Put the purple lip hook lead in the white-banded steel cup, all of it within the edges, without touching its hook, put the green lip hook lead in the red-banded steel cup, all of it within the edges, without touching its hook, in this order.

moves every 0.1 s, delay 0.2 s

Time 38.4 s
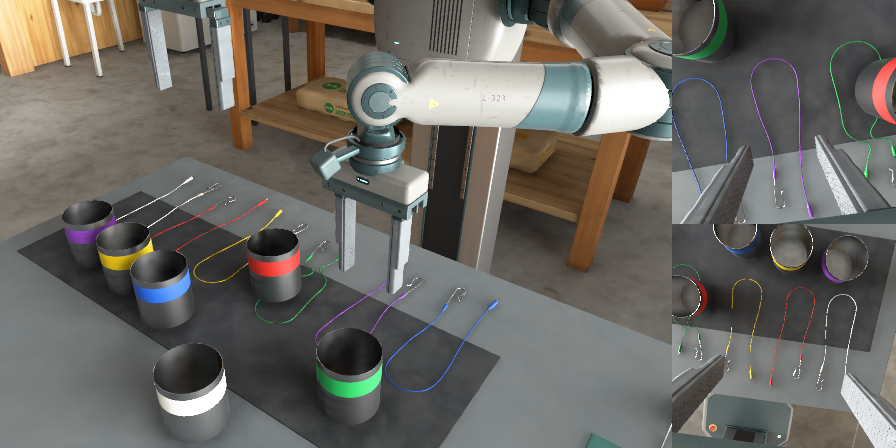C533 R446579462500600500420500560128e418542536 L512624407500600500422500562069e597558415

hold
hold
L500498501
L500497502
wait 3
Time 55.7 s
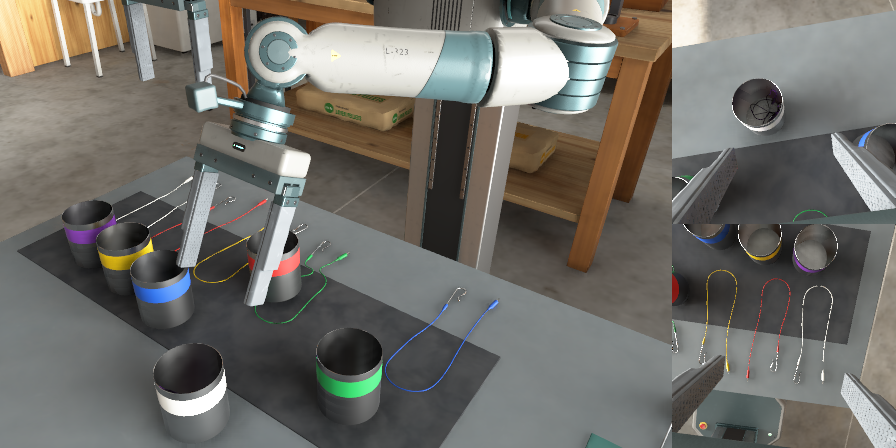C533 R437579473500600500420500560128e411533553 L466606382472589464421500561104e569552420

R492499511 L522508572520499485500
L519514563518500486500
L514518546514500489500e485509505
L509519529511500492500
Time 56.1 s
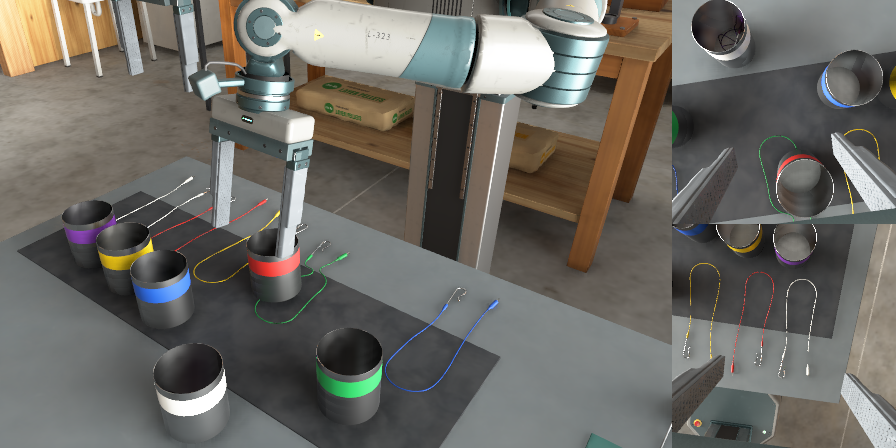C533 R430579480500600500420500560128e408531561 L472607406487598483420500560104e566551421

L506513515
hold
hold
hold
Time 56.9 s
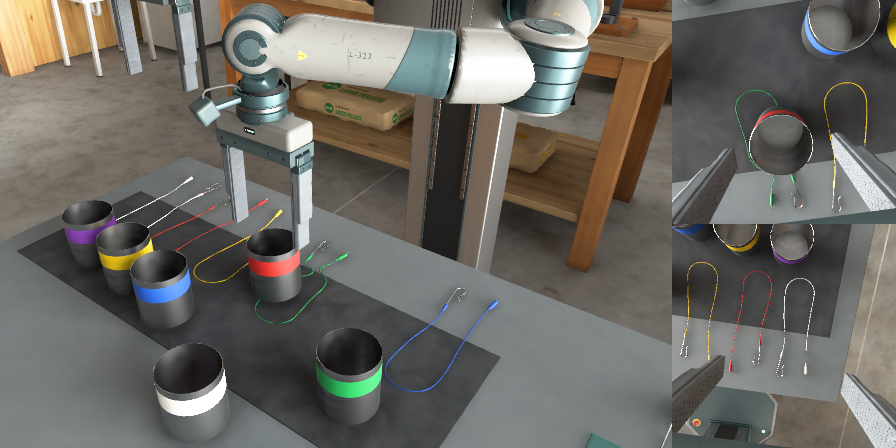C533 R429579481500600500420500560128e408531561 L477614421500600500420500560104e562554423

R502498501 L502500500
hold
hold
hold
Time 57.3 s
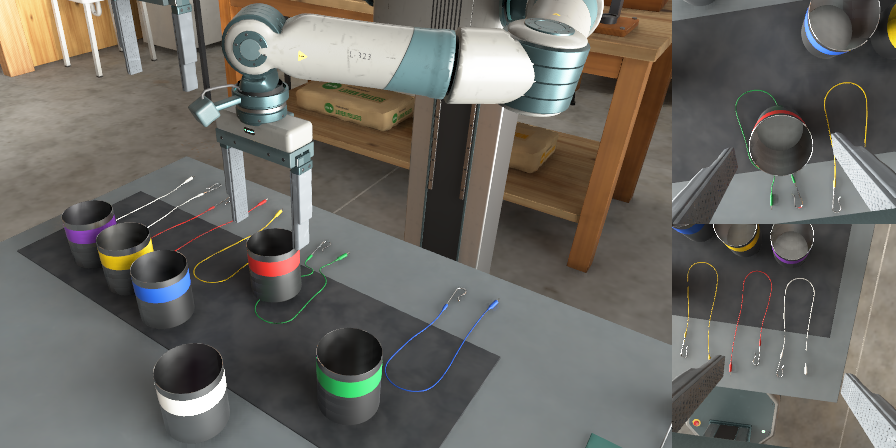C533 R429579481500600500420500560128e408531561 L477614421500600500420500560104e562554423

hold
hold
hold
L502507500
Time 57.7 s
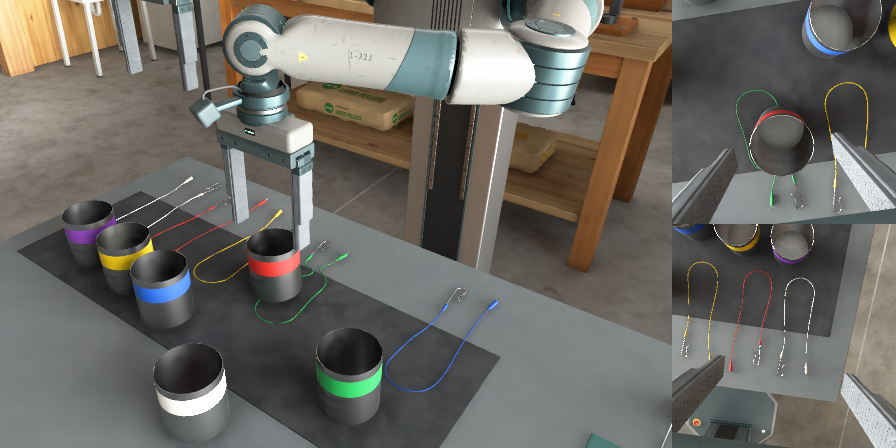C533 R429579481500600500420500560128e408531561 L477614420500600500420500560104e562554423

L502516500
L502529500
L501536500
L502535500
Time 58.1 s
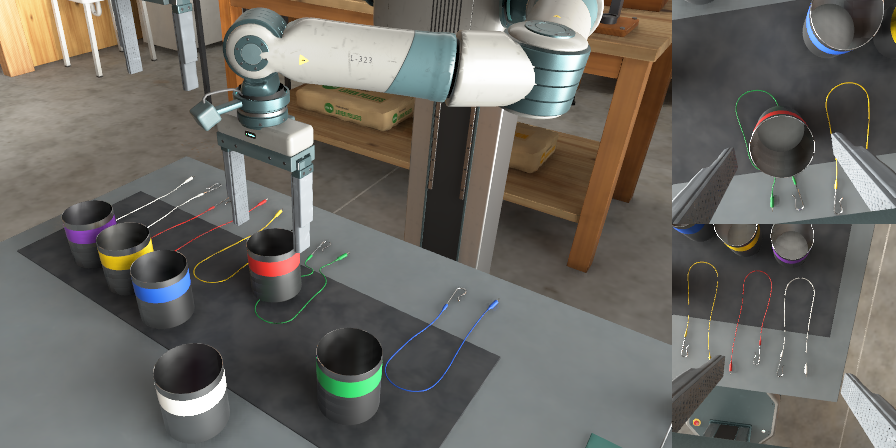C533 R429579481500600500420500560128e408531561 L477616420500600500420500560104e563555423

L502529500
L501517501
L501509501
hold
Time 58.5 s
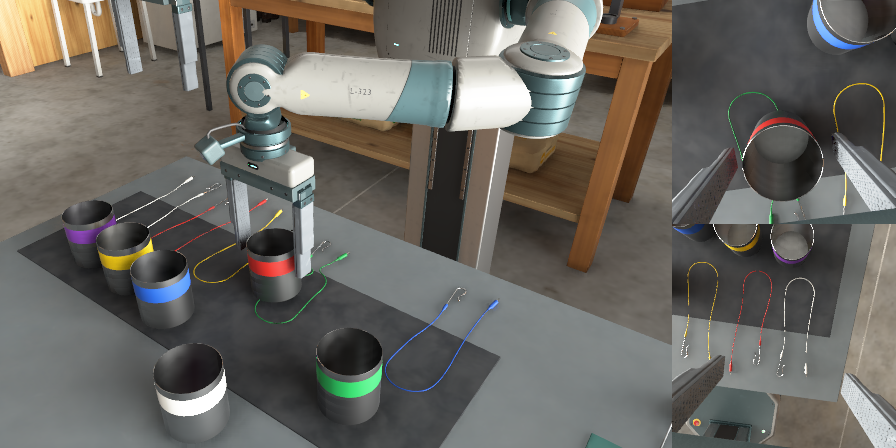C533 R429579481500600500420500560128e408531561 L477626420500600500420500560104e563562423

L501500500
hold
hold
L501499501500500500464
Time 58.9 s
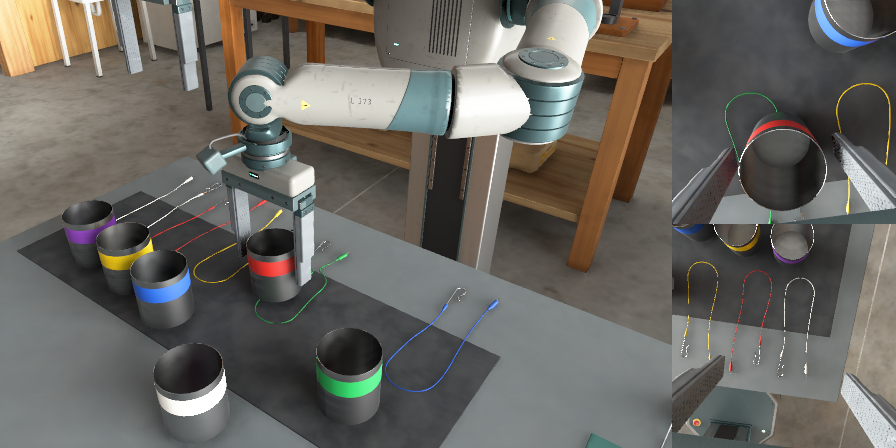C533 R429579481500600500420500560128e408531561 L477629420500600500420500560104e563563423

hold
L501499501
hold
hold
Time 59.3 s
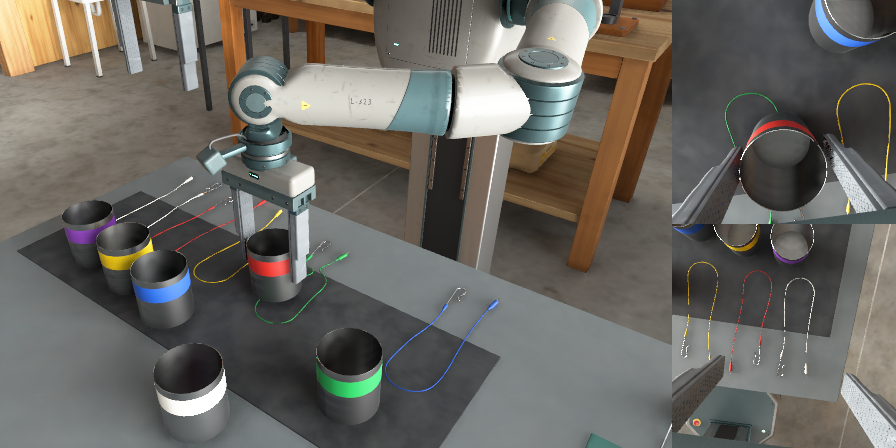C533 R429579481500600500420500560128e408531561 L477629420500600500420500560086e563563423

L501498500500500500492
hold
hold
hold
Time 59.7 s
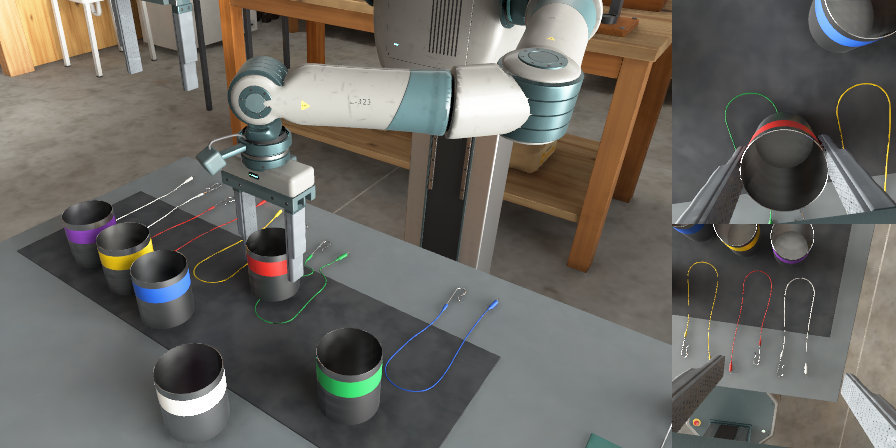C533 R429579481500600500420500560128e408531561 L477629420500600500420500560075e563563423

hold
L501496501
L501490501
L497486501
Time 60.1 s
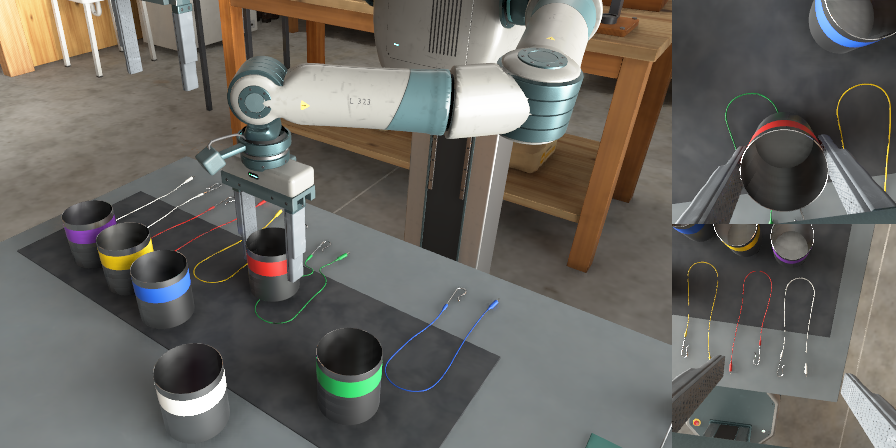C533 R429579481500600500420500560128e408531561 L477629420500600500420500560075e563563423

L490484502
L482487503
L476492503
L476497503
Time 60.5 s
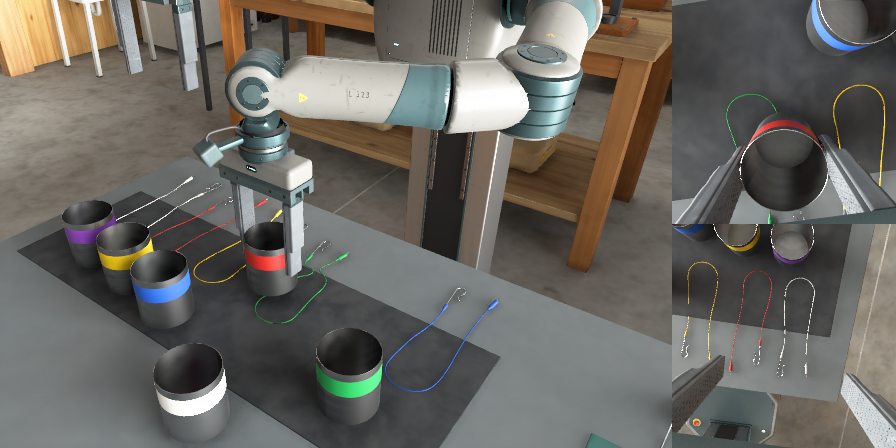C533 R429579481500600500420500560128e408531561 L476626420500600500420500560075e562561423

L481502502
L488504502
hold
hold
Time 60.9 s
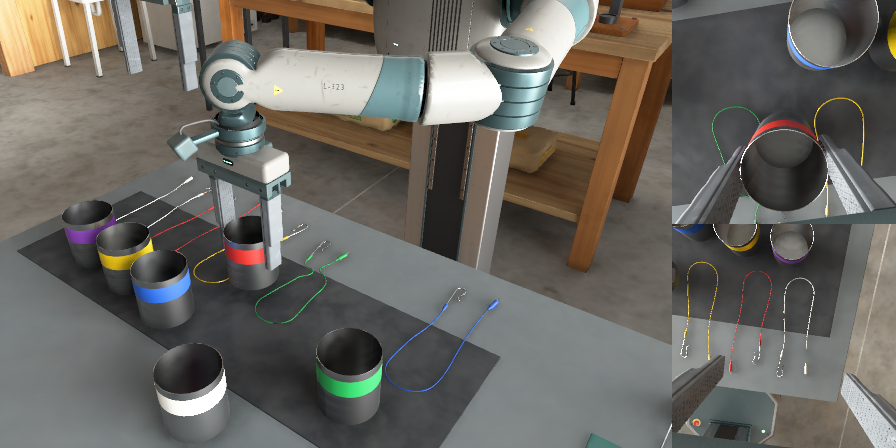C533 R429579481500600500420500560128e408531561 L469625421501600500420500560075e554560427

hold
hold
L503503502
L504506503e502501500
L504509503
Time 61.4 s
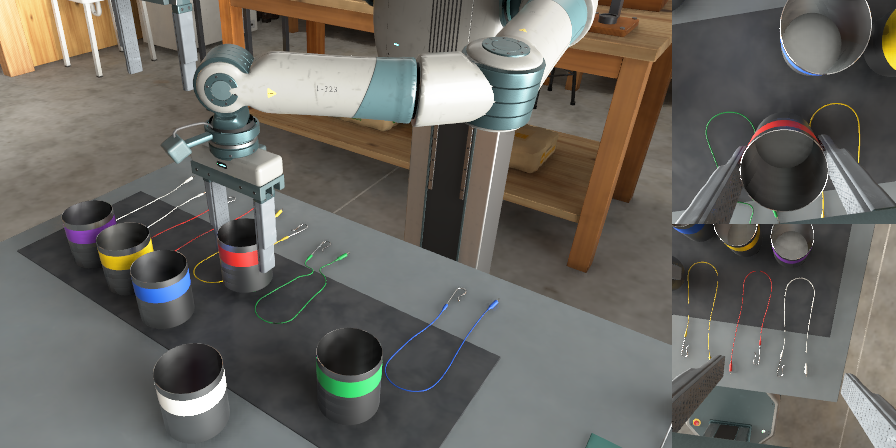C533 R429579481500600500420500560128e408531561 L467626421500600500420500560075e552561428

L503509502
L502507502
hold
hold
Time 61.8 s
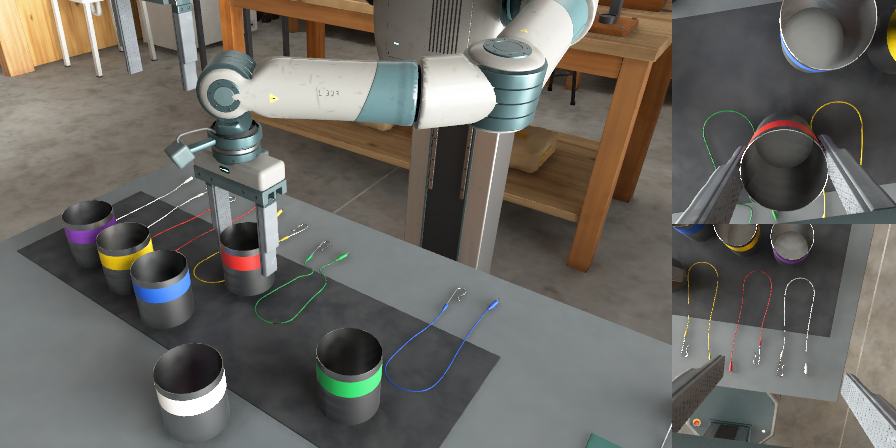C533 R429579481500600500420500560128e408531561 L468628422500600500420500560075e553561428

hold
L501500501500500500516
hold
hold
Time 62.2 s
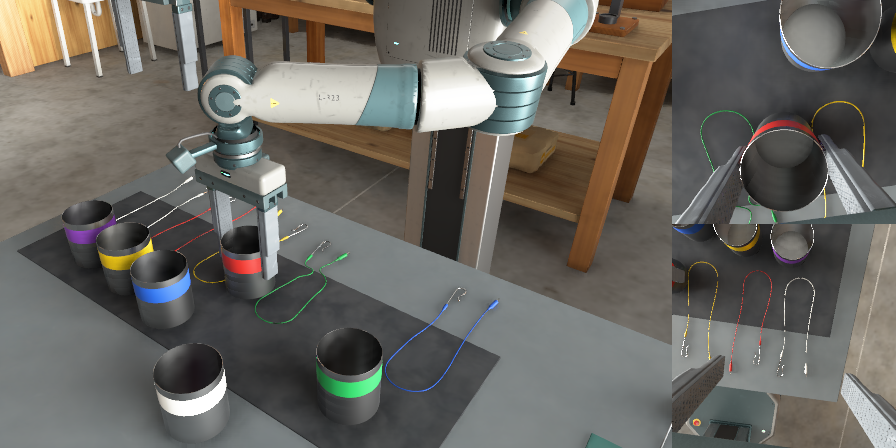C533 R429579481500600500420500560128e408531561 L468629422500600500420500560075e553562428

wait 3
L502495501
L503489502
L504479503
L505470505
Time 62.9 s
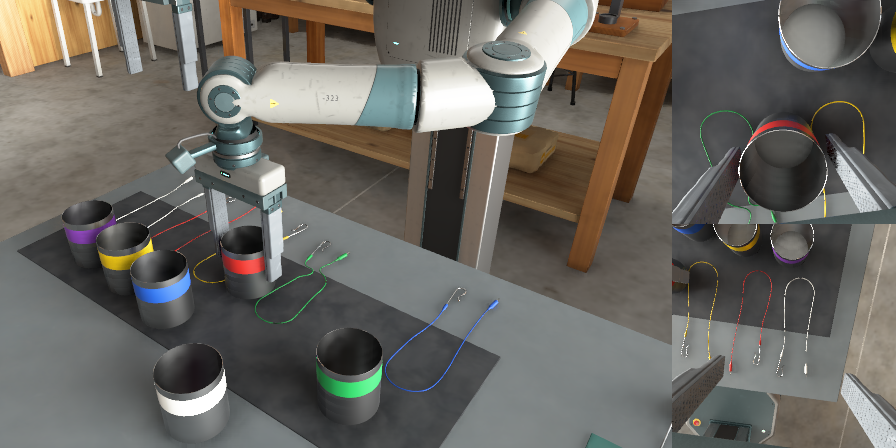C533 R429579481500600500420500560128e408531561 L468630422501600500420500560091e553562428

L508464506
L513462507
L523468506500499501500
L537480503500498500500
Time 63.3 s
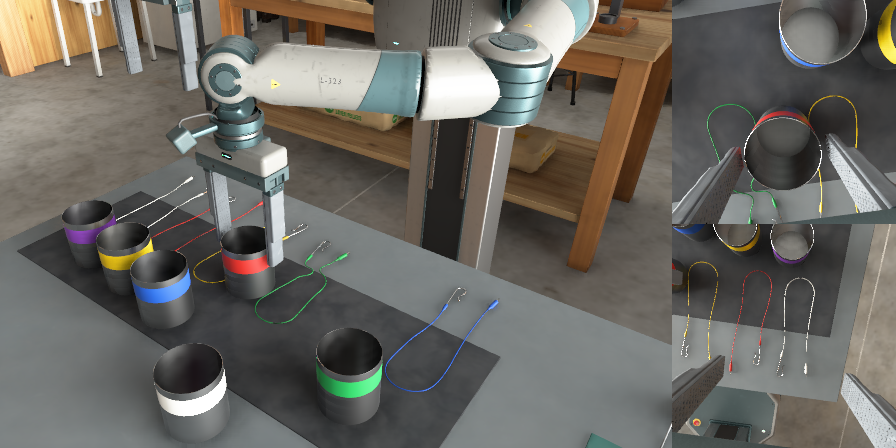C533 R429579481500600500420500560128e408531561 L469622423500600500420500560091e554558427

L546492500
L549499498500498500500e543503484
L544502498e538503487
L534502499501498500500e529503491
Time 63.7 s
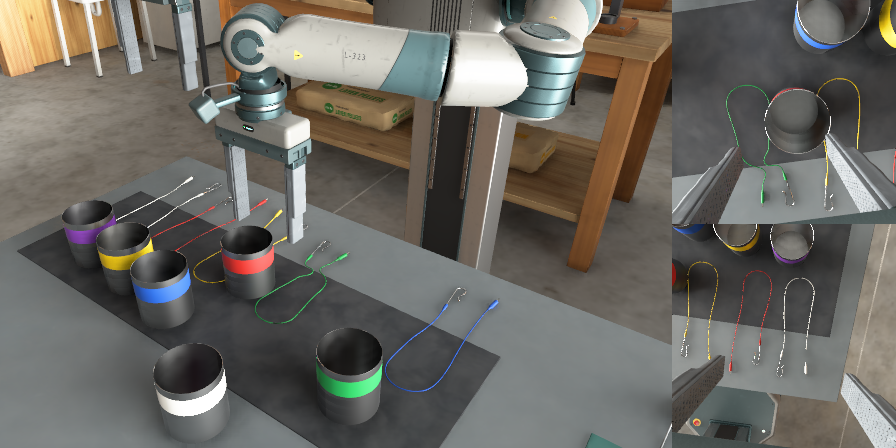C533 R429579481500600500420500560128e408531561 L478614424500600499419500559091e563555422

L523502500e518502494
L513501500
hold
hold
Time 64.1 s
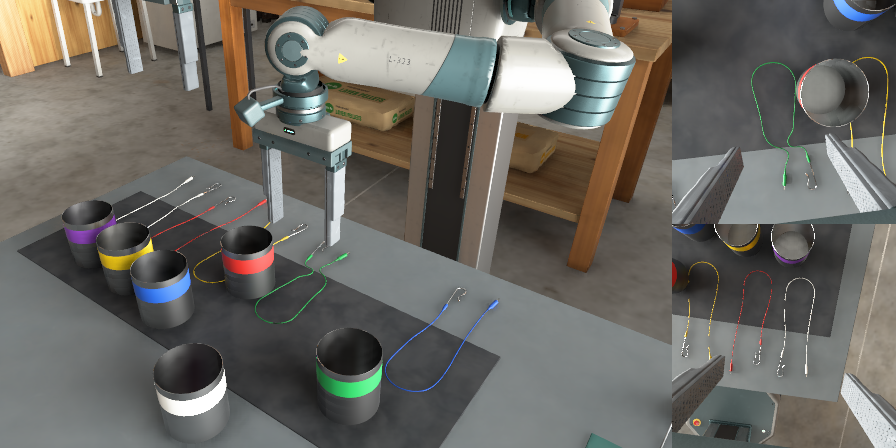C533 R429579481500600500420500560128e408531561 L489615423499600500418500557091e575556419

hold
hold
hold
L501506501500500500478
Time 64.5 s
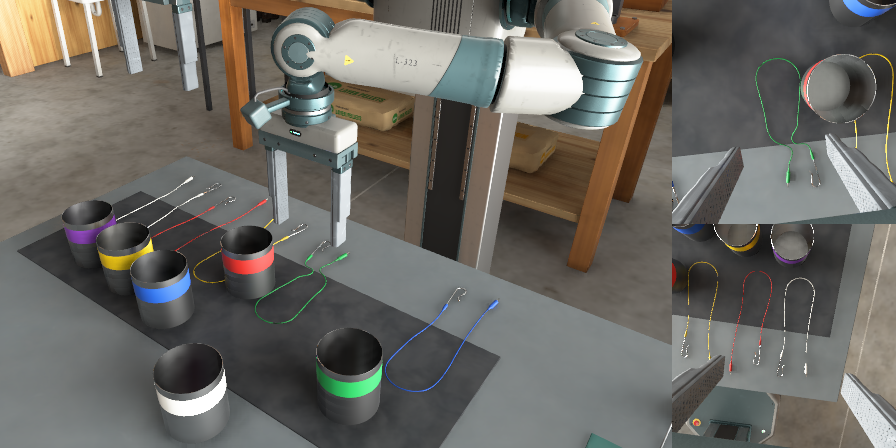C533 R429579481500600500420500560128e408532561 L491615423500600500418500557091e576556418

L501514501
L501527501
L501536501
L501541501
L501541501
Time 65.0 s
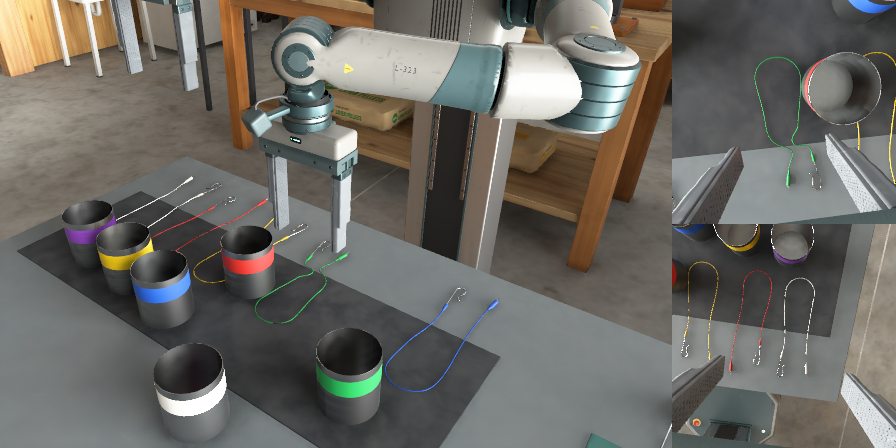C533 R429579481500600500420500560128e408532561 L491619423500600500418500557091e576558418

L501535501
L501530501
L501524501
L501519501
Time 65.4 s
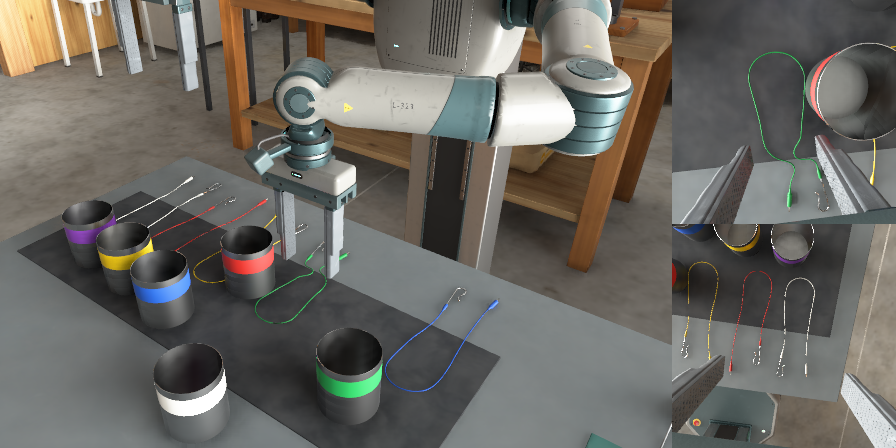C533 R429579481500600500420500560128e408532561 L491630423500600500418500557069e576566419

L501512500
L501506500
hold
hold
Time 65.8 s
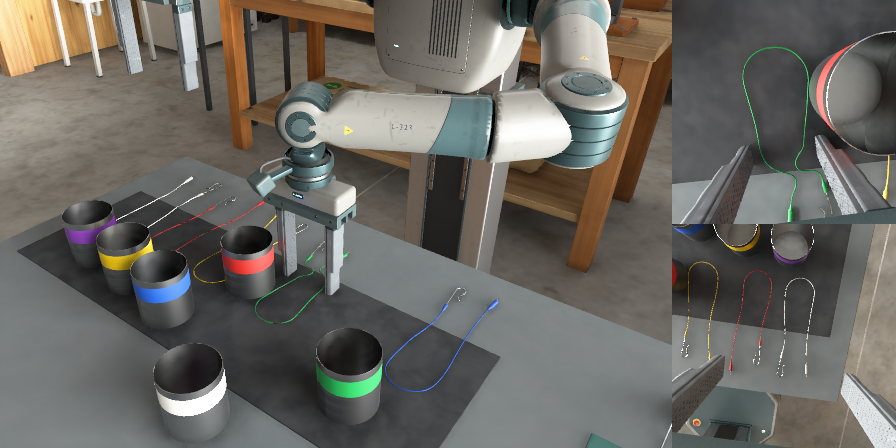C533 R429579481500600500420500560128e408532561 L491639423500600500418500557069e576570419

hold
L501502500500500500460
L501501500500500500460
L501501501500500500460
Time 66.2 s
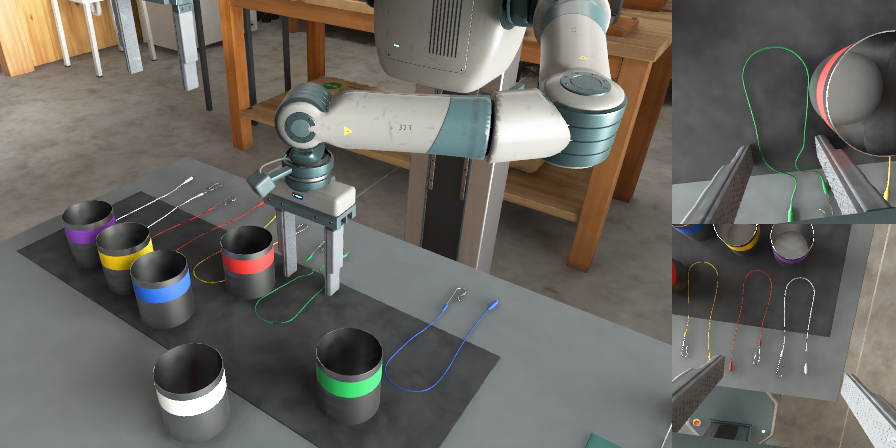C533 R429579481500600500420500560128e408532561 L491639423500600500418500557069e576570419

L500501501500500501490
L501501501500500501494
L501501501500500501494
L499501502500500500489
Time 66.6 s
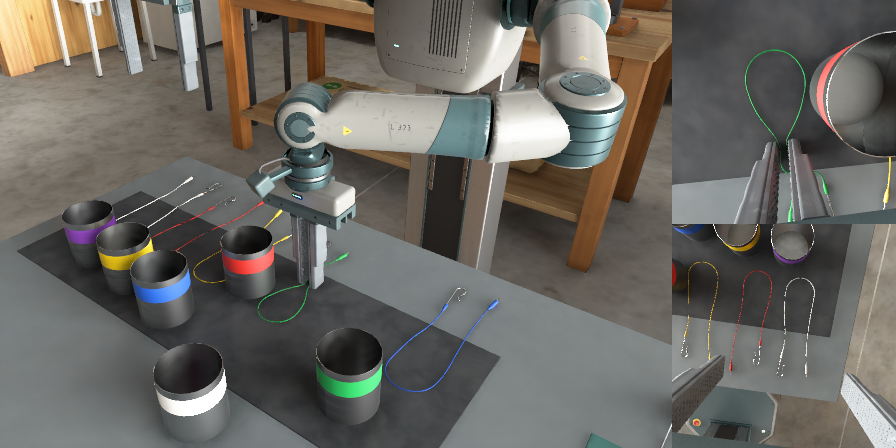C533 R429579481500600500420500560128e408532561 L491639423501600500418501557013e576570419

hold
hold
L500501501
hold
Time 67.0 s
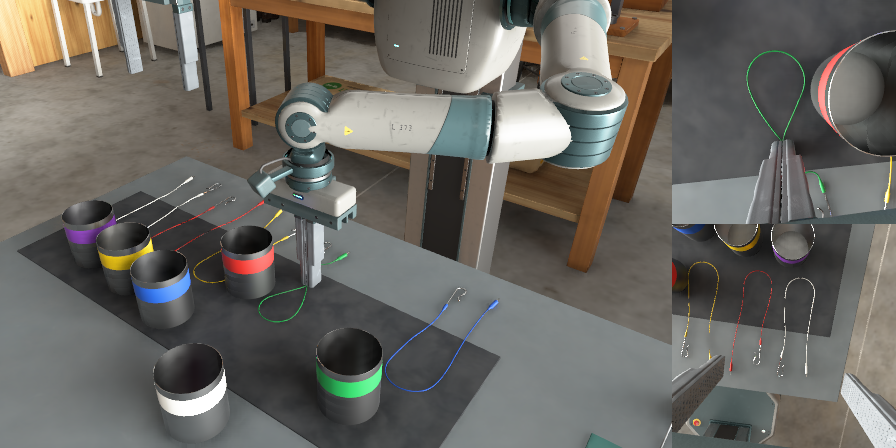C533 R429579481500600500420500560128e408532561 L491639423500600500418501557000e576570419

hold
hold
hold
hold
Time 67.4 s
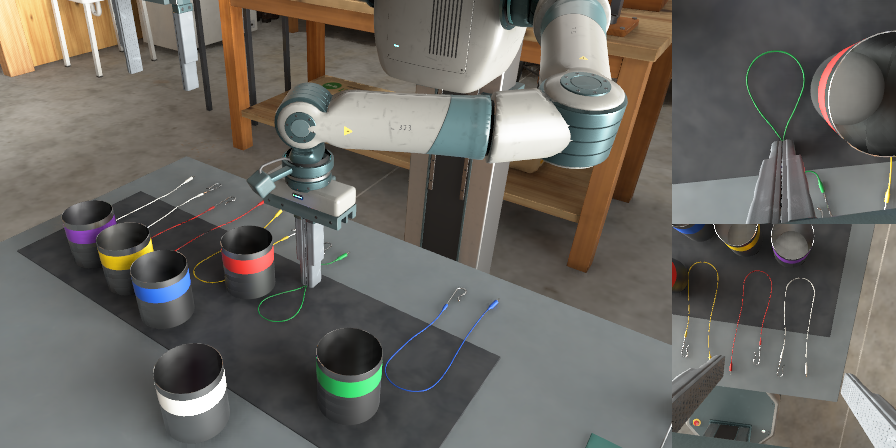C533 R429579481500600500420500560128e408532561 L491639423501600500418501557000e576570419

hold
L500497501e499497500
L500490501e500491499
L500478501e498488499
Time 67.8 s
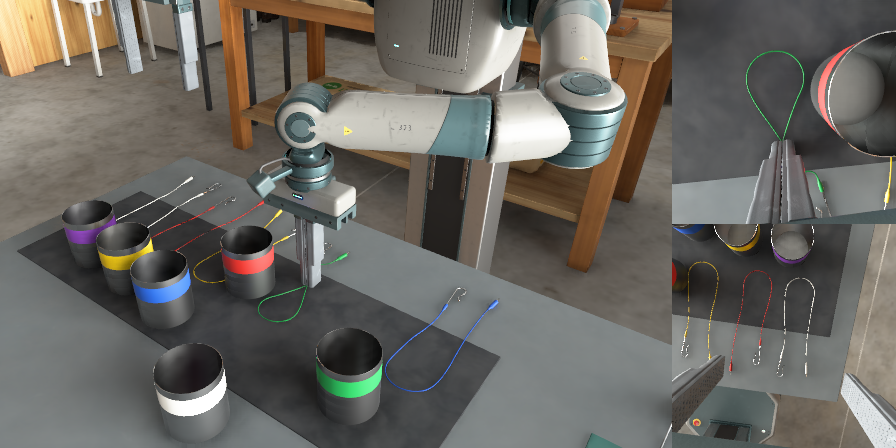C533 R429579481500600500420500560128e408532561 L491639423501600500418501557000e576570419

L501465501e500481498
L501453501
L501441501
L501432501
